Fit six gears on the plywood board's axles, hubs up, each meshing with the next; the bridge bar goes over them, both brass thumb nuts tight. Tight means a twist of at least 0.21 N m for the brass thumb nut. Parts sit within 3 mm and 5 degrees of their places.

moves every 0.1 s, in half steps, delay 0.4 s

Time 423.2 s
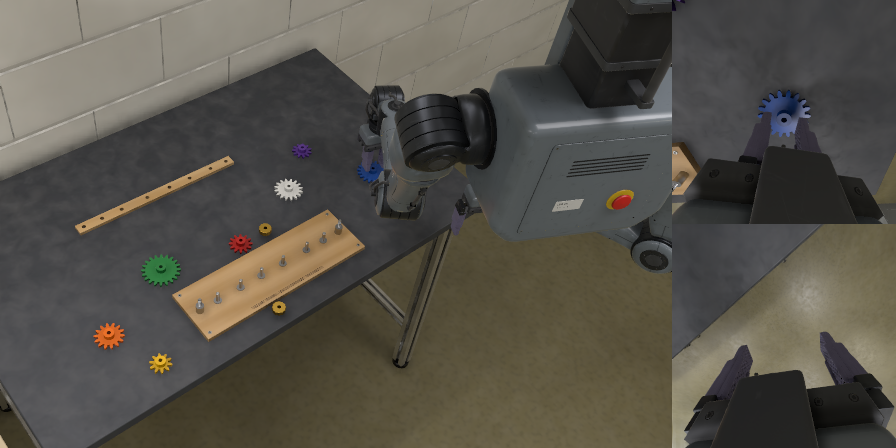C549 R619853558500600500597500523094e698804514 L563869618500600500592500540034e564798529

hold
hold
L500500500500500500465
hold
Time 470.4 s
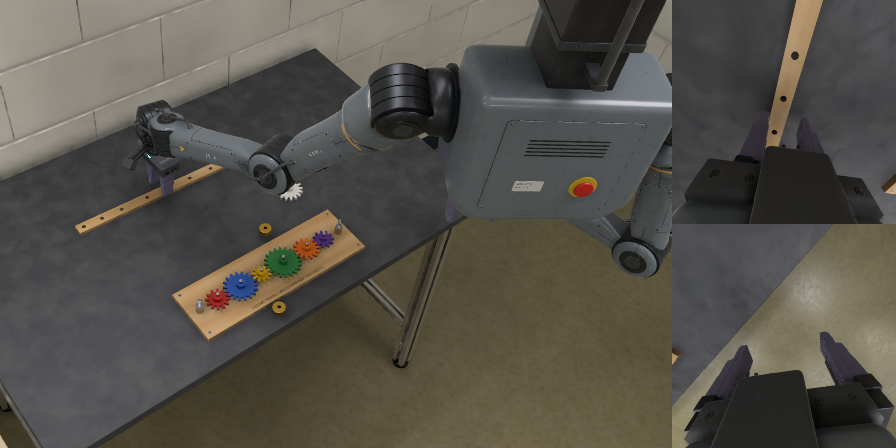C549 R616853567500600500600500508094e688805511 L432869585500600500564500423040e500785534

hold
hold
L501512502
L501522502
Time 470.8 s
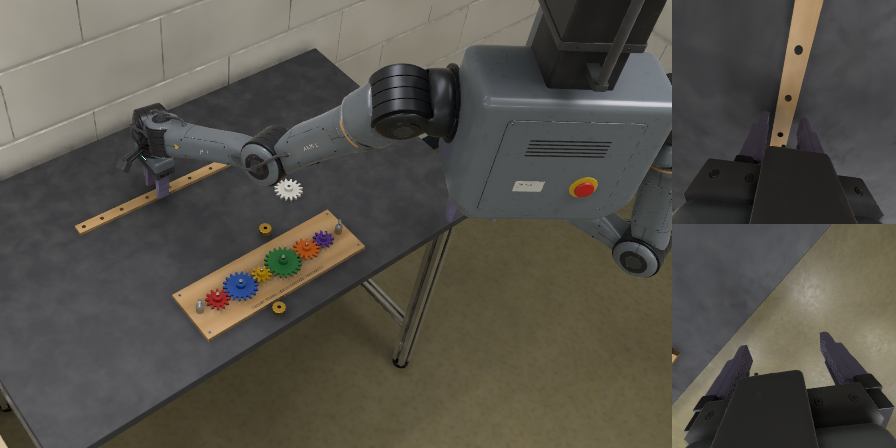C549 R617853566500600500600500509094e688805511 L432870585501600500563500422040e498784535

L501520502
L500514500
L502508499
hold
hold
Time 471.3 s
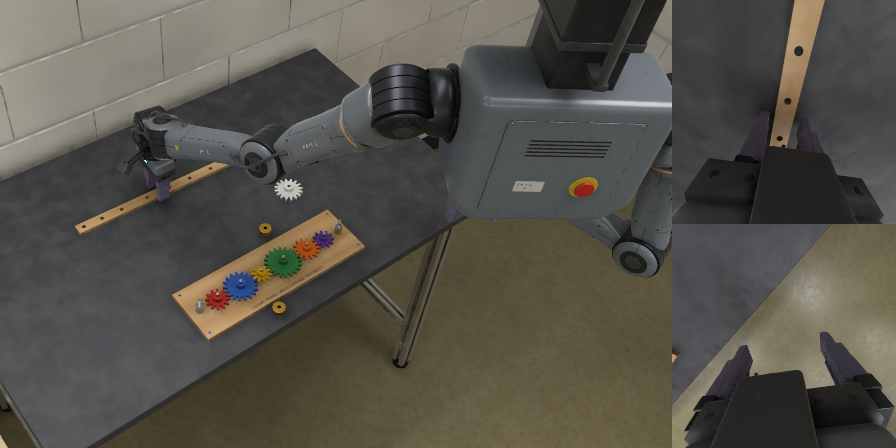C549 R617853566500600500600500508094e688805511 L432873586500600500563500422040e497782537

L500500500500500500460
hold
hold
hold
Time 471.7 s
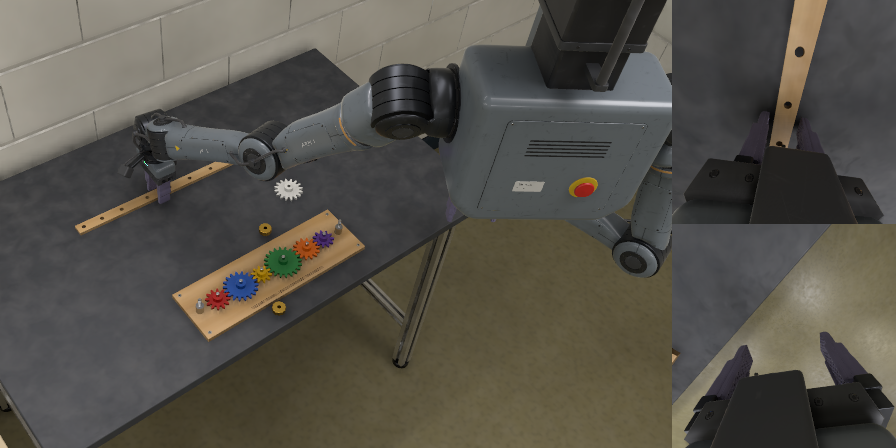C549 R617853566500600500600500508094e688805511 L432874586500600500563500422040e497782537

hold
hold
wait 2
L498490501
L498482501
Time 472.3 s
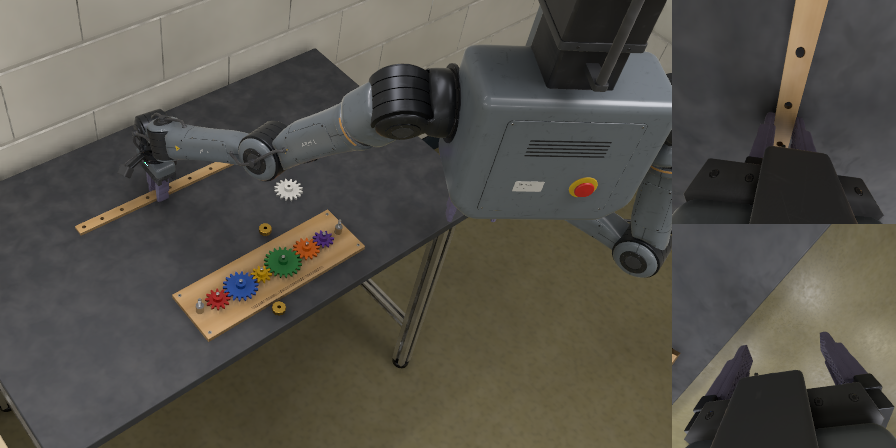C549 R617853566500600500600500508094e688805511 L432874586500600500563500422025e497782537

L500486500
hold
hold
hold
B499499501
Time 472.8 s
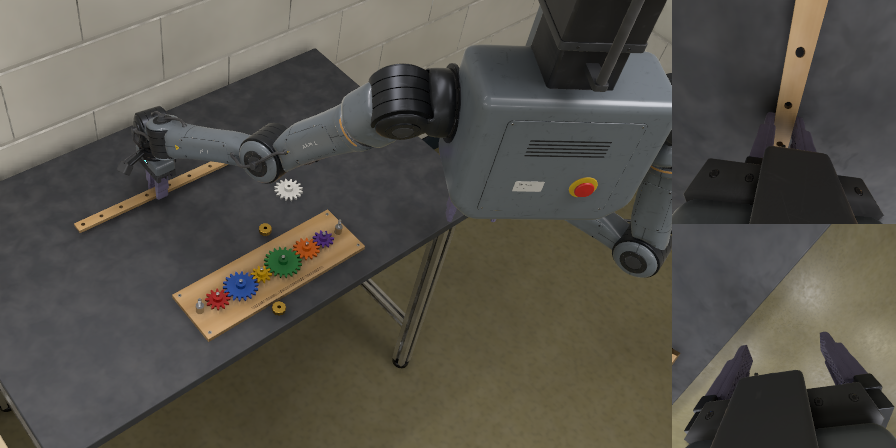C549 R617853566500600500600500508094e688805511 L432872586500600500563500422025e498783536

B496492511
B491481528
B487471543
B485468546
B487473538
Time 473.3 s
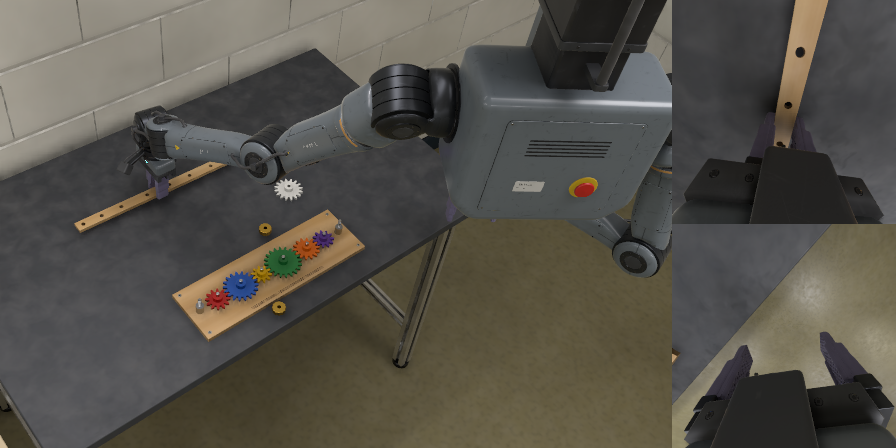C549 R617853566500600500600500509094e689805512 L432872585500600500563500423025e499783534

B493485522
hold
hold
hold
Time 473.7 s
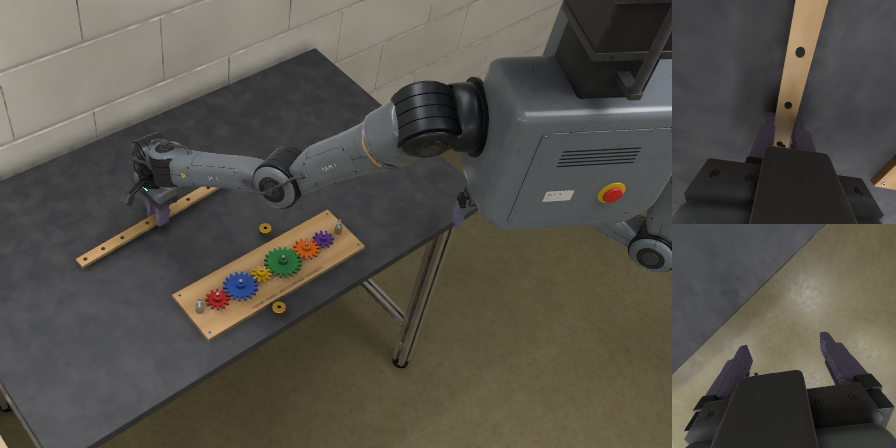C549 R623853562500600500598500521094e701805517 L437872557501600500572500431025e510784514

hold
hold
hold
L500496500
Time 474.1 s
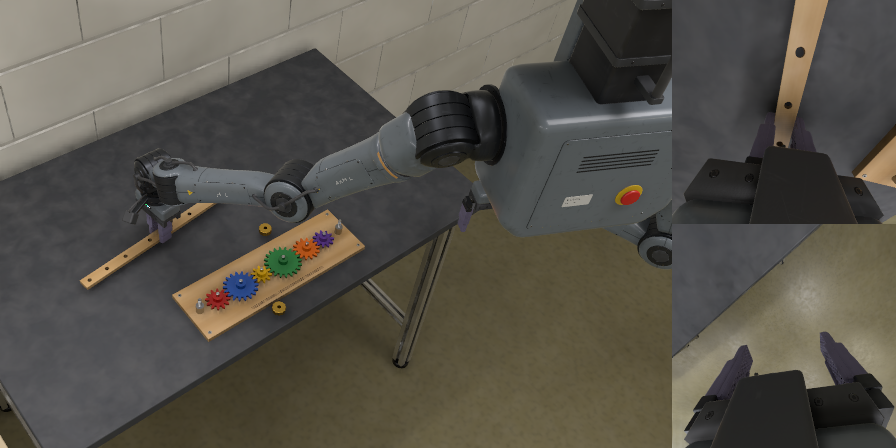C549 R623853562500600500597500523094e702805518 L437872553500600500574500433025e510783513

L502486499
L503476500500496500500
L506464498500476500500
L513458494500454500500
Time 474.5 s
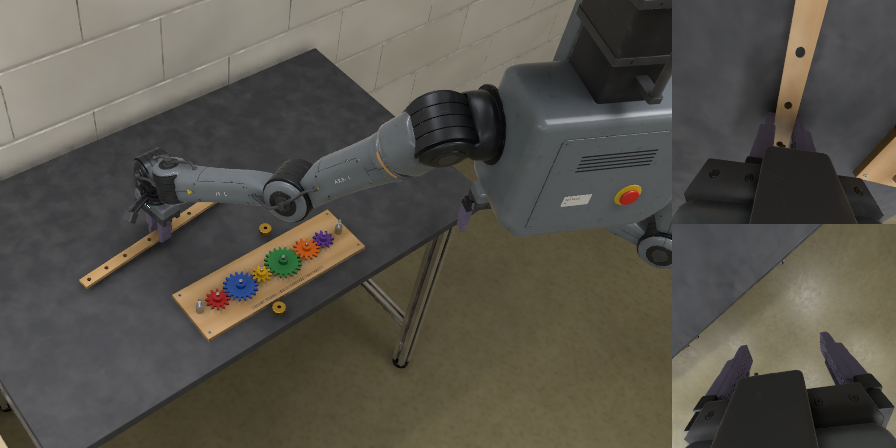C549 R623853561500600500597500523094e702805518 L438872553500600500574500433025e510784513

L525460492499444498500
L531464490499442498500
L535470489500442500500
L541478487499442498500
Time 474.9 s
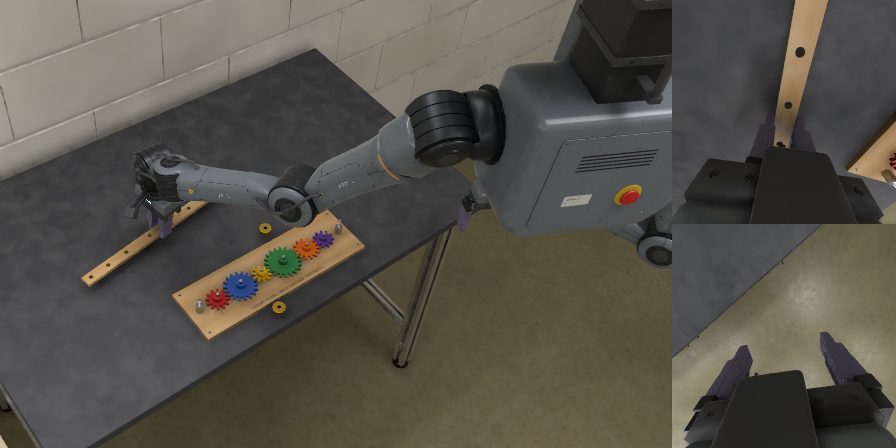C549 R623853561500600500597500523094e702805518 L439865552500600500582500443025e516789512

L545486486499444498500
L547490487500444500500
L547494487500444500500
L547498487499444498500
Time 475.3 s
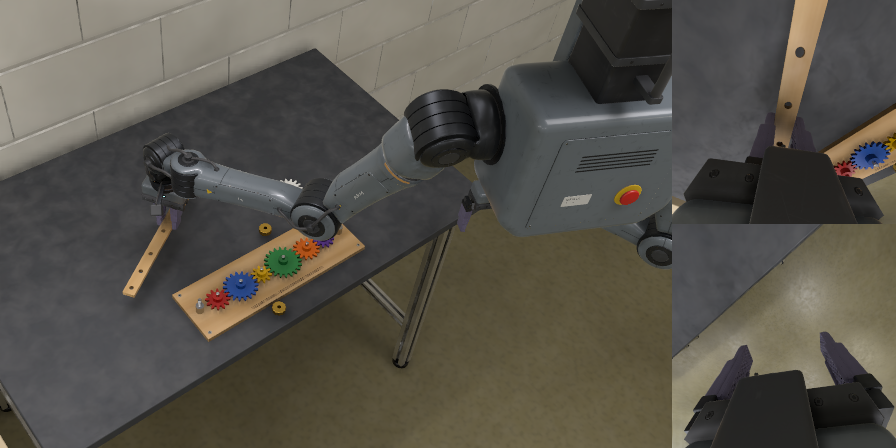C549 R623853561500600500597500523094e702805518 L446858550500600501599500484025e528796511

L547500485499444498500
L547500485500444500500
L548500486500444500500
L548500486499442498500
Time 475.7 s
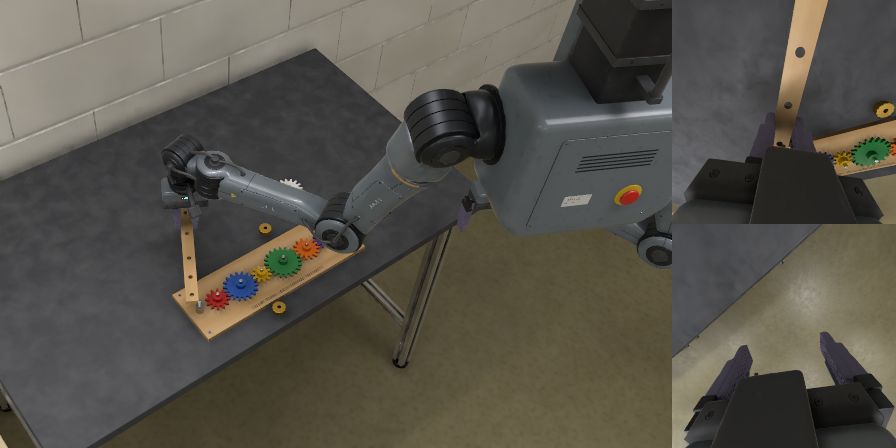C549 R623853561500600500597500523094e702805518 L456856547500600500596500528025e540801508

L545500486499444498500
L545500486500444500500
L548500486500444500500
L548500486499444498500
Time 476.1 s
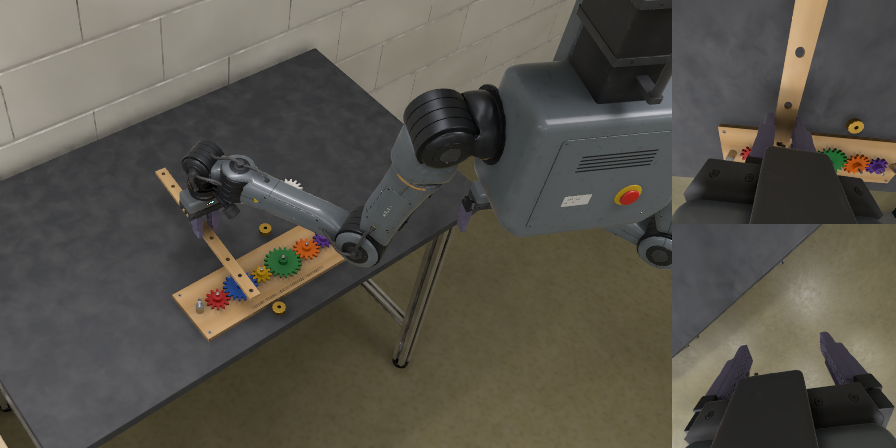C549 R623853561500600500597500523094e702805518 L467856544500600500574500567025e550805503

L547500485499444498500
L547500485500444500500
L547500485500444500500
L548500486500444500500
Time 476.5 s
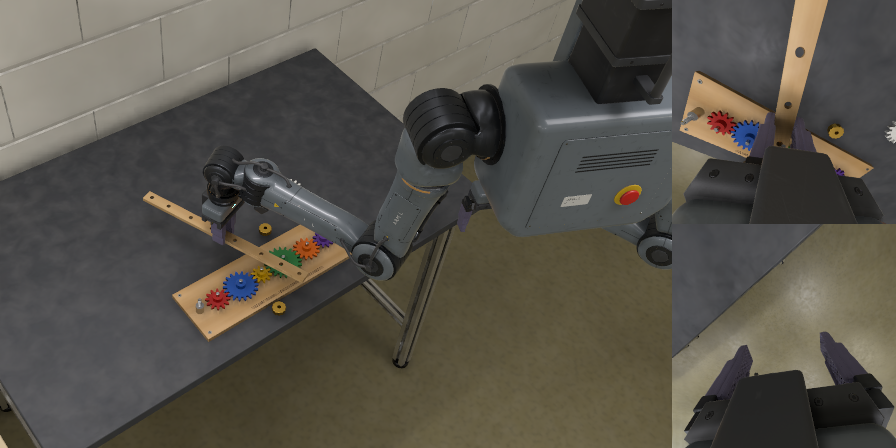C549 R623853561500600500597500523094e702805518 L478856540500600500538500592025e557806496

L545500486500444500500
L545502486499444498500
L547504487499444498500
L545504486500446500500
